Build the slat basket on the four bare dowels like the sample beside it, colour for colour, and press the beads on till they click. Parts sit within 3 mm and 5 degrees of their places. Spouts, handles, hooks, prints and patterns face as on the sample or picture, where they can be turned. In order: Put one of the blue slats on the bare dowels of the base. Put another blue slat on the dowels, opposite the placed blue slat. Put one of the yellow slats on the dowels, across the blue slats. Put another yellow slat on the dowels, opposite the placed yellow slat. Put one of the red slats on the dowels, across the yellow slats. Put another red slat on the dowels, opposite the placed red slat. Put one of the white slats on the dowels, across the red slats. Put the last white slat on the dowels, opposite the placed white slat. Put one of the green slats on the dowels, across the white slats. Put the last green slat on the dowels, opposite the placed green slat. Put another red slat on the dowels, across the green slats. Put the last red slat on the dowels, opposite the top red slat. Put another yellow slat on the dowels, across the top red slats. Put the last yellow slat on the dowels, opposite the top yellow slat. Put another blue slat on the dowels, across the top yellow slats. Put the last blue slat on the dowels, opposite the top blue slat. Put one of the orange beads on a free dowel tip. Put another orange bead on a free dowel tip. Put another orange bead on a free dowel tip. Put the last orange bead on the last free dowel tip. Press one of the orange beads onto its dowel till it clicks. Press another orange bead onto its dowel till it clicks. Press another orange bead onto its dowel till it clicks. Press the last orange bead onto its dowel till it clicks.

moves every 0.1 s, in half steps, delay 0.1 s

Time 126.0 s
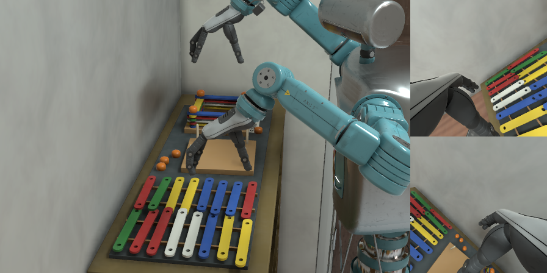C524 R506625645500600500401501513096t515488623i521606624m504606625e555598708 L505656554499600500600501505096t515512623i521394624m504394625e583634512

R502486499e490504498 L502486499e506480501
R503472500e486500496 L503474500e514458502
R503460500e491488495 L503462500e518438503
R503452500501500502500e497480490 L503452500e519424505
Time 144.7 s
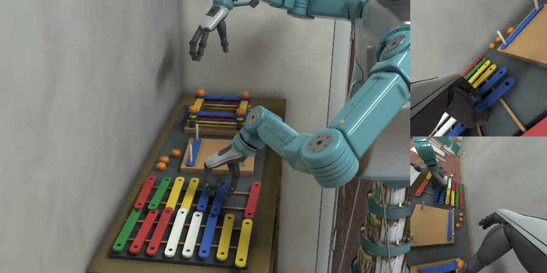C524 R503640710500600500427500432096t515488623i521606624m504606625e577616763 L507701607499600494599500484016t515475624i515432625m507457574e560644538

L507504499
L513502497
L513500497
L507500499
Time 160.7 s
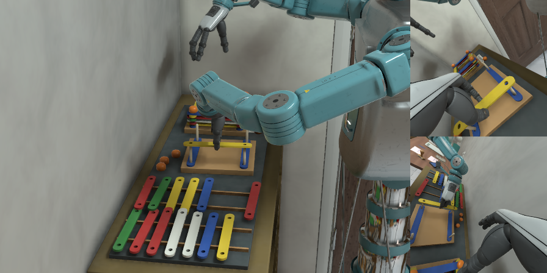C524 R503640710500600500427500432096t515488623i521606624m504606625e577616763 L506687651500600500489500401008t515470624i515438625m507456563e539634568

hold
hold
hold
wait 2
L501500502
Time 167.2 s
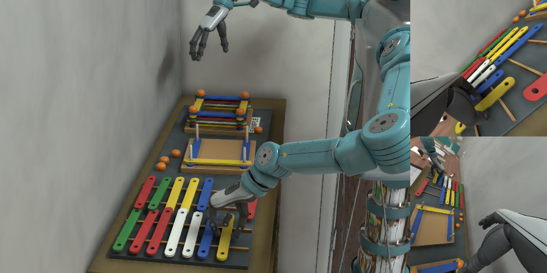C524 R503640710500600500427500432096t515488623i521606624m504606625e577616763 L510702563500600500599500486015t515475624i515431625m507457574e583624514

L506502501
L507500499
hold
L500502500
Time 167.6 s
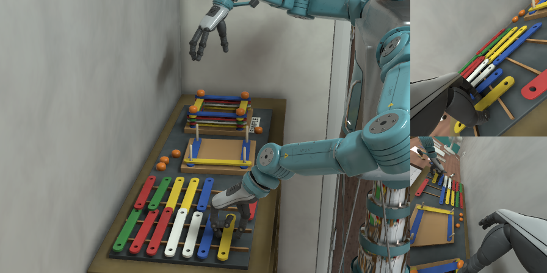C524 R503640710500600500427499432096t515488623i521606624m504606625e577616763 L511703563500600500599500486015t515475624i515431625m507457574e583623513

L496504501
L496504501
L497502500
hold
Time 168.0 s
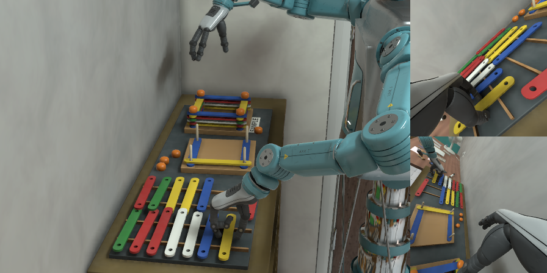C524 R503640710500600500427500432096t515488623i521606624m504606625e577616763 L510703563500600500599500486015t515475624i515431625m507457574e583624514

hold
Lt500498500i500503500
Lt500496500i500505500
Li500505500
Lt500496500i500505500
Lt500496500
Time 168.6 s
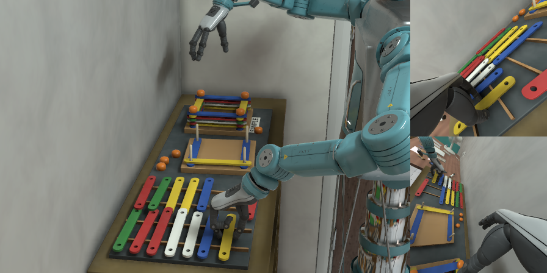C524 R503640710500600500427499432096t515488623i521606624m504606625e577616763 L510703563500600500599500486010t515471624i515436626m507457574e583624514

Lt501496499i501505498
Lt501490497i502511496m500500497
Lt502485495i503515494
L500498500i502514496m500500497
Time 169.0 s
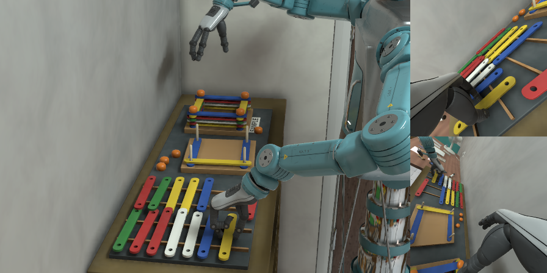C524 R503640710500600500427500432096t515488623i521606624m504606625e577616763 L510703563500600500599500486008t515470624i516438625m507457572e583624514

L498484501500502500500m500500497
L499468508500504500500m500500497
L499462537500514500500i502515495m500500497
L500464570500524500500e475502510
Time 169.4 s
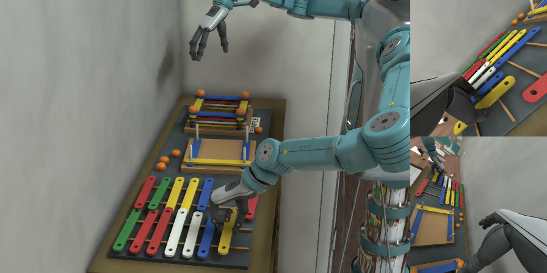C524 R503640710500600500427500432096t515488623i521606624m504606625e577616763 L510698566500600500598500481007t515469624i515437625m507457569e583623513

L498470594500532500500m500500497
L499478604500536500500
L498482607500538500500
L498480607500538500500t501486496m500500497
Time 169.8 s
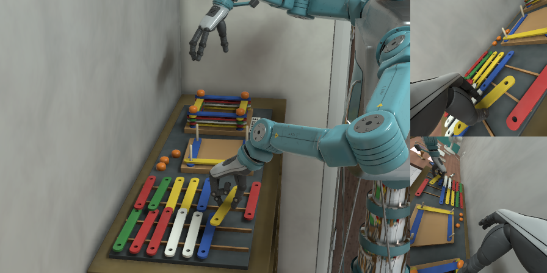C524 R503640710500600500427500432096t515488623i521606624m504606625e577616763 L510693587499600500590500457008t515470624i515437625m507457566e574627519

L497480608502538499500
L498482607502538499500
L498482607500538500500m499499499
L500480608500538500500e436512561
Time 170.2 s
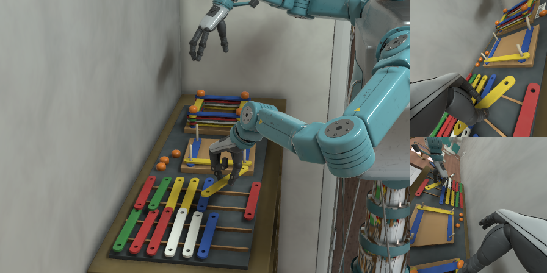C524 R503640710500600500427500432096t515488623i521606624m504606625e577616763 L510689610500600500575500433008t515470624i515438625m507456563e561633529

L498482607500536500500e437506566
L498482607500536500500
L498482607502538499500
L498482607503538500500
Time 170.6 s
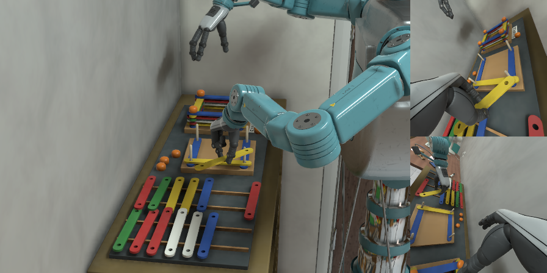C524 R503640710500600500427500432096t515488623i521606624m504606625e577616763 L510685633500600500553499415008t515470624i515438625m506456563e548634545

L498486607501538502500
L498490607500538500500
L498492607500536500500
L498492607501536502500
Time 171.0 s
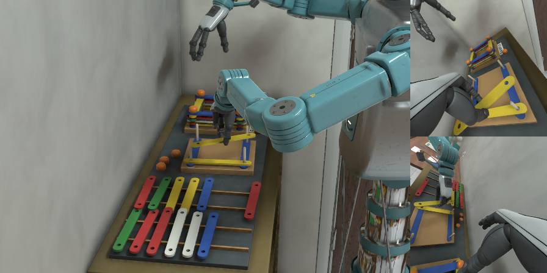C524 R503640710500600500427500432096t515488623i521606624m504606625e577616763 L510682656500600499528499404008t515470624i515438625m506456563e539634565

L498492607501538502500
L499492604500538500500
L498492597500534500500
L498494587501530502500e500484602
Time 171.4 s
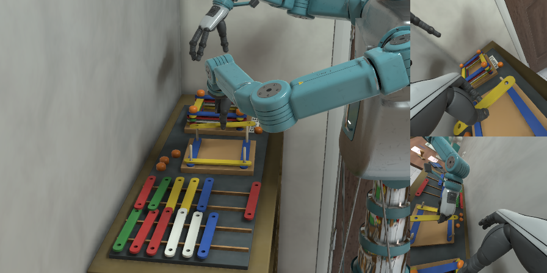C524 R503640710500600500427500432096t515488623i521606624m504606625e577616763 L510681678501600499501499400008t515470624i515438625m506456563e537633589

L499498562501522502500e505486576
L499502540501514502500
L498504517
hold
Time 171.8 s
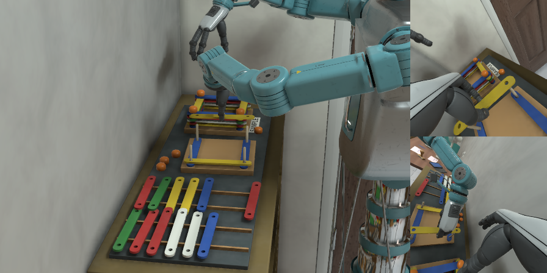C524 R503640710500600500427500432096t515488623i521606624m504606625e577616763 L510681688500600500489500401008t515470624i515438625m506456563e538631601

hold
L500500500
L500504500
L501518502e500500503
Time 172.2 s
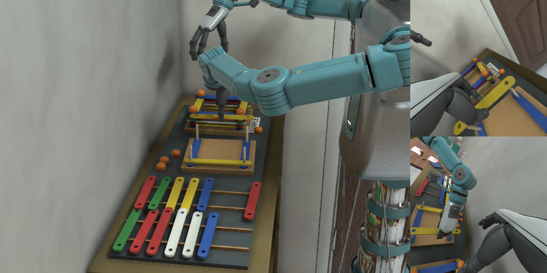C524 R503640710500600500427499432096t515488623i521606624m504606625e577616763 L510681688500600500489500401008t515470624i515438625m506456563e538631601

L500532500500502500500e501500507
L498528501e501498507
L498520501e501498504
L500514500e500498503
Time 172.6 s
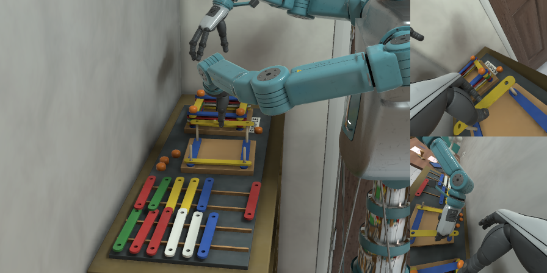C524 R503640710500600500427500432096t515488623i521606624m504606625e577616763 L510687688500600500488500401008t515470624i515438625m506456563e538631602

L500510500e498498501
L500506500
hold
hold
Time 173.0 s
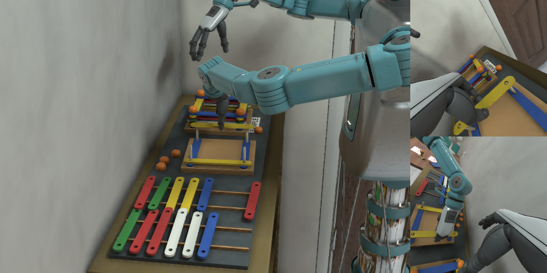C524 R503640710500600500427500432096t515488623i521606624m504606625e577616763 L510688688500600500489500401008t515470624i515438625m506456563e538631602

hold
L500518500
L500536500
L500542500
L500540500
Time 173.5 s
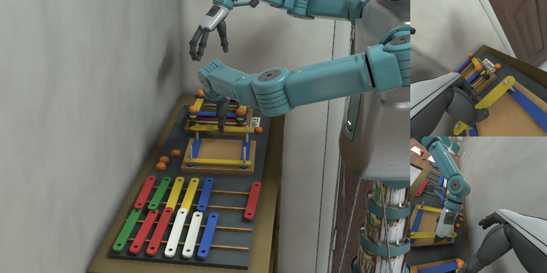C524 R503640710500600500427500432096t515488623i521606624m504606625e577616763 L510693688500600500489500401008t515470624i515438625m506456563e540634604

L500534500
L500526500
L500514500
hold
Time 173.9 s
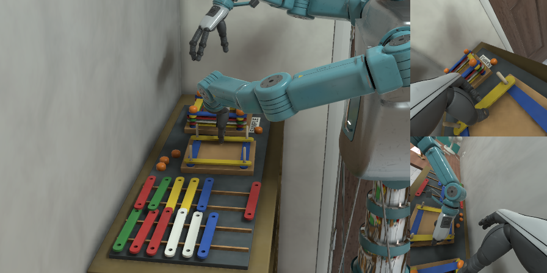C524 R503640710500600500427500432096t515488623i521606624m504606625e577616763 L510699688500600500489500401008t515470624i515438625m506456563e541637605

Lt500486496
hold
Lt500490497i502511496
Lt501496499i501504499
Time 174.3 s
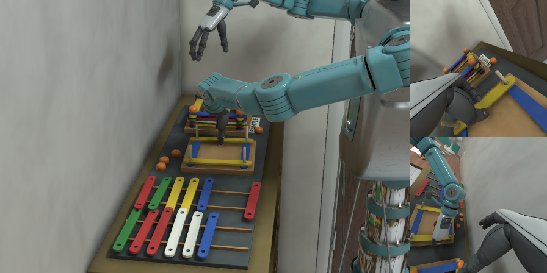C524 R503640710500600500427499432096t515488623i521606624m504606625e577616763 L510700688500600500489500401008t515470624i515438625m506456563e541637605

Lt501500500i500499500
Lt501501500i500499500
Lt500502500i500498500
Lt500502500i500498500
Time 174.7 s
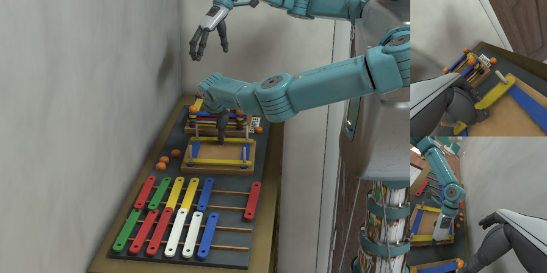C524 R503640710500600500427499432096t515488623i521606624m504606625e577616763 L510700688500600500489500401011t515471624i515435625m506456563e541637605

Lt500506500i500494500m500500502
Li500494500m500502504
Lm500502507
Lm500501507
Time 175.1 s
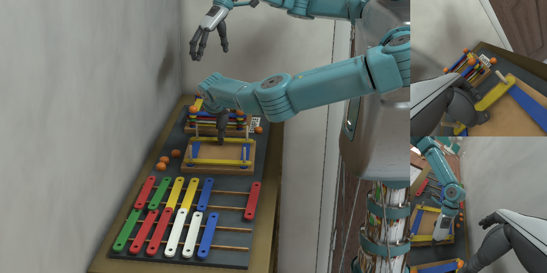C524 R503640710500600500427500432096t515488623i521606624m504606625e577616763 L510700688500600500489500401018t515477624i515430625m506457566e541637605

L499496498m500500506
L501480492500496500500m500499504
L503466482500490500500
L507464461500480500500m500499502e476476429
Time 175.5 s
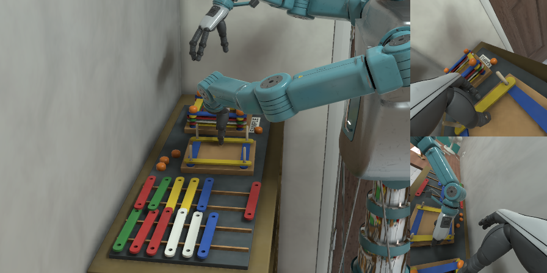C524 R503640710500600500427499432096t515488623i521606624m504606625e577616763 L510697687500600500491500400020t515478624i516428625m506457573e539635601

L512470442499470498500e477474408
L516476431499466498500e482476401
L518478429502466499500e492480407
L516476431502464499500
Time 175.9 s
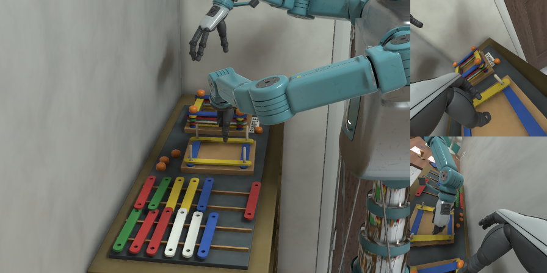C524 R503641710500600500427500432096t515488623i521606624m504606625e577616763 L513691674499600500512500401020t515478624i516428625m506456574e535630581

L517476432500464497500
L517476432499464498500
L514478432499464498500
L514488432500464500500
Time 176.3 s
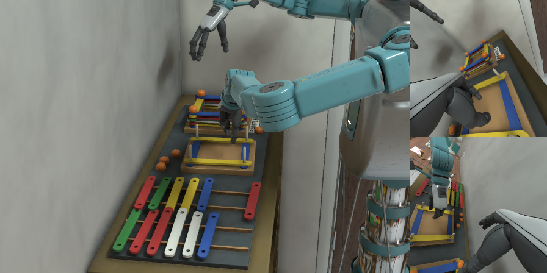C524 R503640710500600499427499432096t515488623i521606624m504606625e577616763 L516686660499600500538500407020t515478624i516428625m506456574e537628564

L516500431499464498500
L516508431499466498500
L516516431499466498500
L516520431500464500500
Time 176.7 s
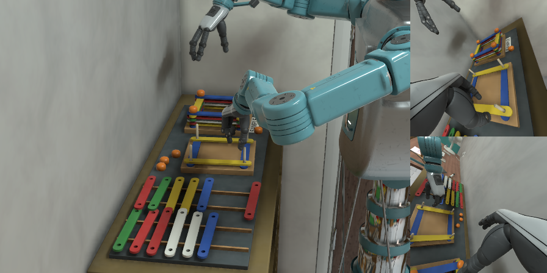C524 R503640710500600499427499432096t515488623i521606624m504606625e577616763 L519686645500600500560500420020t515478624i516428625m506456574e543630551

L517520432500464500500e532512451
L514520432500464500500
L514520432499466498500
L514520432499466498500
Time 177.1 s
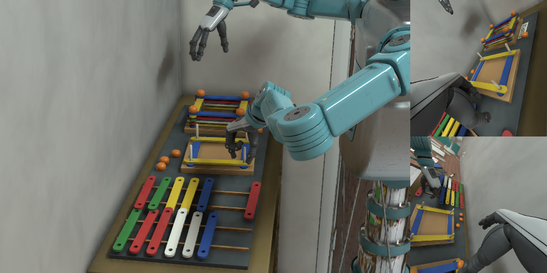C524 R503640710500600499427499432096t515488623i521606624m504606625e577616763 L522690630500600500579500439020t515478624i516428625m506456574e551633541

L516520431500464500500
L516520431500464500500
L514518432497466500500
L514518437497468500500
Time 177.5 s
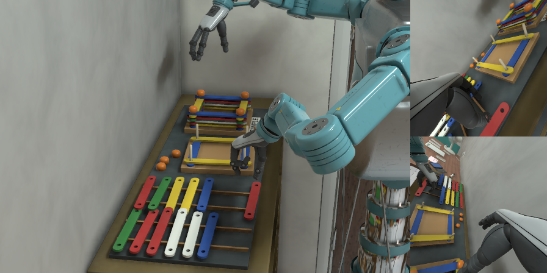C524 R503640710500600500427499432096t515488623i521606624m504606625e577616763 L525694615500600501592500462020t515478624i516428625m506456574e559635532

L512520444500472500500e528496475
L509520460500480500500
L506518475500488500500
L504512489499494498500
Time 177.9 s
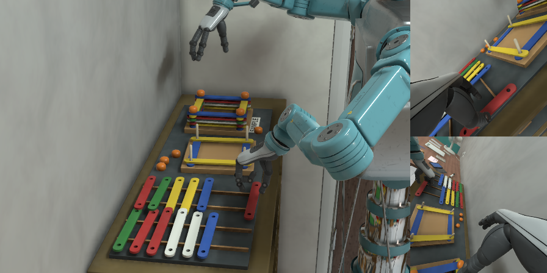C524 R503640710500600500427499432096t515488623i521606624m504606625e577616763 L527698605500600500598500479020t515478624i516428625m506456574e564635528

hold
hold
hold
L498518501t500496500i500504500
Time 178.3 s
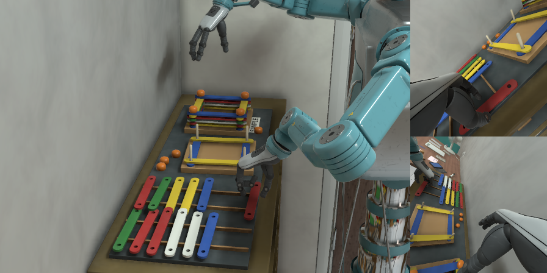C524 R503640710500600500427499432096t515488623i521606624m504606625e577616763 L528699604501600500598499480020t515478624i516428625m506456574e564635528

L498532501501500502500
L501524502i500504500
L501508502t500497500i500504500
Lt500497500i500504500
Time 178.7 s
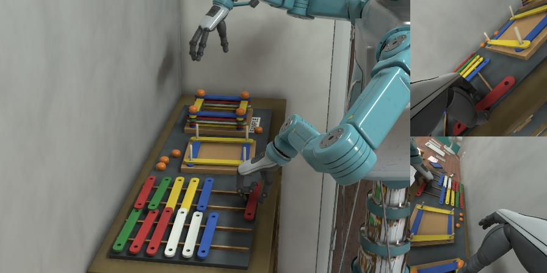C524 R503640710500600500427500432096t515488623i521606624m504606625e577616763 L527703604500600500598500480014t515474624i516433625m506456574e565637528

Li500505500
Lt500497500i500505500
L500498500t500497500i500505500
L498484501t500498500i500503499
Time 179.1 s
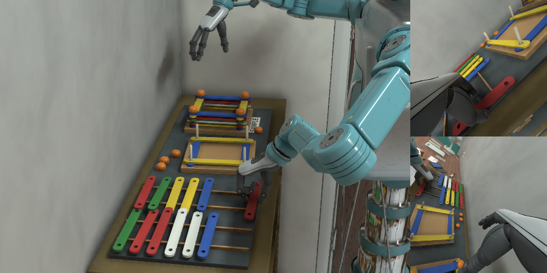C524 R503640710500600500427500432096t515488623i521606624m504606625e577616763 L527703604500600500598500480010t516472624i516437626m506456574e565637528

L497468505t500492498i501508497m500500498
L483456527t501486496i502513495m500500497
L469448554500498500500t501485495i502514495
L457450574t501484495m500500497e433502567
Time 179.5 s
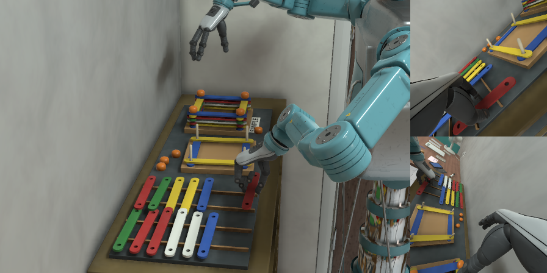C524 R503640710500600500427500432096t515488623i521606624m504606625e577616763 L524695610500600500598500481008t515471624i516438625m506456572e560636532

L451456583499496498500i502514496m500500497e430502579
L449466587500496500500t501485496m500500497e435504588
L449472590m500500497e443504592
L448478591498496501500e450502594
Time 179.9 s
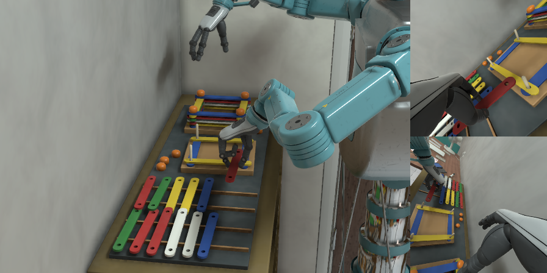C524 R503641710500600500427500432096t515488623i521606624m504606625e577616763 L514687628500600500599500483008t515470624i516438625m506456568e546637550

L446482592i502515495m500500497e458498598
L447484594501496502500e465496597
L447484594m500500497e473492597
L446486592501498502500
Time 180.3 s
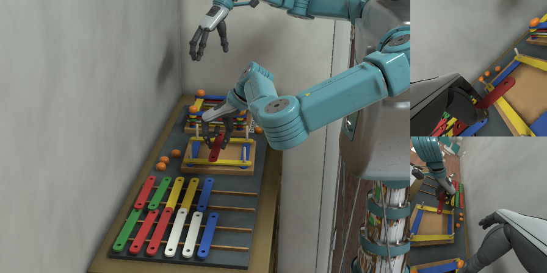C524 R503640710500600500427500432096t515488623i521606624m504606625e577616763 L503684648500600500599500486008t515470624i515438625m506456565e538636572

L445486591501496502500m500499498
L451488586
L458488575501498502500
L469494554501498502500
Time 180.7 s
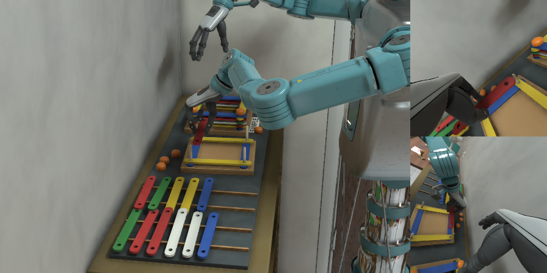C524 R503640710500600500427500432096t515488623i521606624m504606625e577616763 L493681667501600500599499488009t515470624i515438625m506455564e537633593

L478500533
L488504514
L495502504
hold
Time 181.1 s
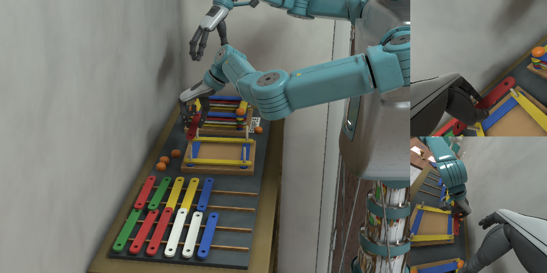C524 R503640710500600500427500432096t515488623i521606624m504606625e577616763 L490681671500600500599500489009t515470624i515438625m506455563e538632598

hold
L500518500500498500500
L501534502
L501532502
L501520502e501502502
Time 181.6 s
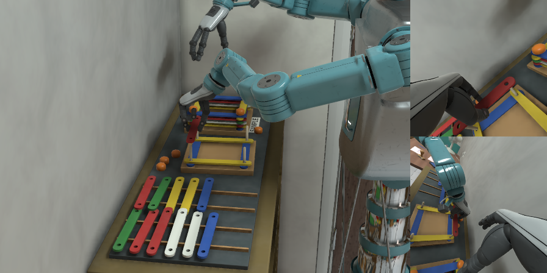C524 R503640710500600500427500432096t515488623i521606624m504606625e577616763 L490685671500600500599500490009t515470624i515438625m506455563e539635599

L500514500
L498512501
L500508500
hold
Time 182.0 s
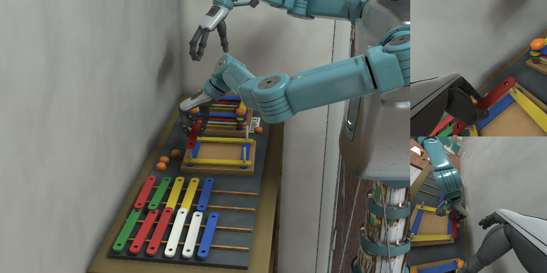C524 R503640710500600500427500432096t515488623i521606624m504606625e577616763 L490688672500600500599500490009t515470624i515438625m506455563e539635599

hold
L500516500
L500530500
L500538500
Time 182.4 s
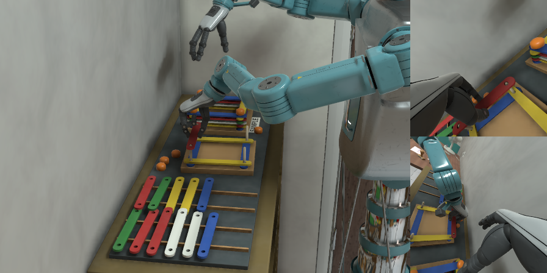C524 R503640710500600500427499432096t515488623i521606624m504606625e577616763 L490691671500600500599500490009t515470624i515438625m506455563e540636600

L500536500
L500530500
L500522500
hold
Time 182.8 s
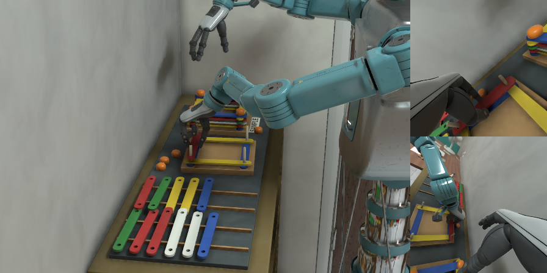C524 R503640710500600500427500432096t515488623i521606624m504606625e577616763 L490697671500600500599500490009t515470624i515438625m506455563e541639601

L500504500
hold
hold
Lt501489497i502511496m500500499
Lt500496499i500504499m500500499
